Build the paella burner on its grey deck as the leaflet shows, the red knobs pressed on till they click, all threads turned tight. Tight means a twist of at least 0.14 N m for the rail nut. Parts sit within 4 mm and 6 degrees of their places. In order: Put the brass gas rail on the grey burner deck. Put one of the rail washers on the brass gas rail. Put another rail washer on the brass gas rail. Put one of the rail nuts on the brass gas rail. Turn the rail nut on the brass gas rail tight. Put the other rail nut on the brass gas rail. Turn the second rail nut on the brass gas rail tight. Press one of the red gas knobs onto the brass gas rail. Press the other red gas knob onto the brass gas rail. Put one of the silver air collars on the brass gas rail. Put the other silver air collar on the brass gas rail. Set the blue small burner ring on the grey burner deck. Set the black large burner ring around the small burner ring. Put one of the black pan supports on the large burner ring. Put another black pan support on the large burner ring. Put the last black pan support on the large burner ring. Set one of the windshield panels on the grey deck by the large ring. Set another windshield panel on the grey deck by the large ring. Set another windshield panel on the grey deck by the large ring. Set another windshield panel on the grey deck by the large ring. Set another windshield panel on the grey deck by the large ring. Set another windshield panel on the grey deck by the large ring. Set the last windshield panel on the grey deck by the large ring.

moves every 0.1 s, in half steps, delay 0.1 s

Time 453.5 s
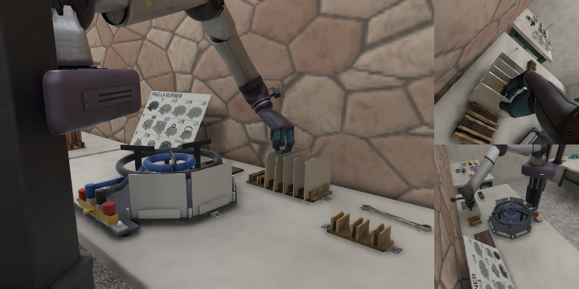C512 R546561510500600500569500427005t515537625i524558626m506556626r490540566l479540559e491458465

Rt500500499i500494499m500498499
Rt500507497i499497498m500497497r500500499
Rt501514494i498496497m500495496r500500497l500500498
R498496498t502519493i498494497m499493496
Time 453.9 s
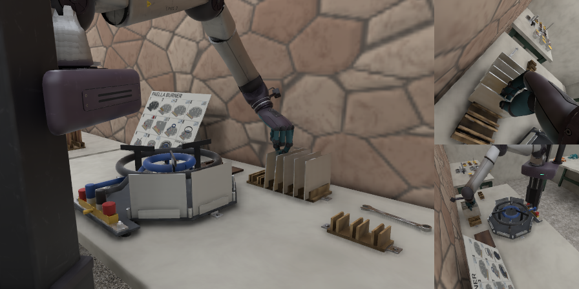C512 R546561511500600500569500427000t515538624i524553625m506553625r490540566l479540559e491458465

Rm499492496r500500497l501500497
R498486498t502516494r500500497
R498470498r500500497l501500498
R498450496500498500500r500500497l500500498
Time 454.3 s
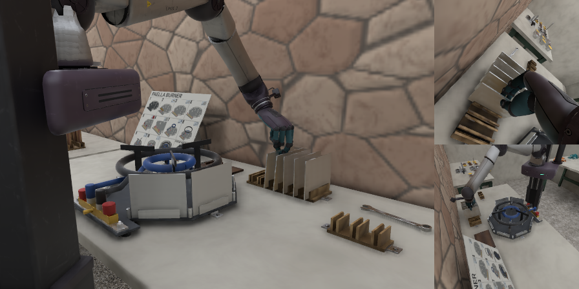C512 R546561511500600500569500427000t515541624i524554625m506554625r490540562l479540556e491458465

R493430495500496500500
R478416486500486498500r500501497l500500498
R451406473498470498500
R421404456498450496500l500501498
